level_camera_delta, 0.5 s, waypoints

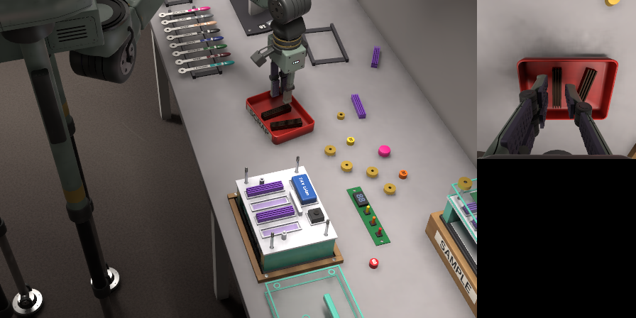R 109 1067 1218, 0 100 0, 46 0 -89, 23. Base. Camera 1135, 0 73 68, 100 0 0

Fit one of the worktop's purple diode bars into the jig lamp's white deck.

R539453529500484500511 B500500500
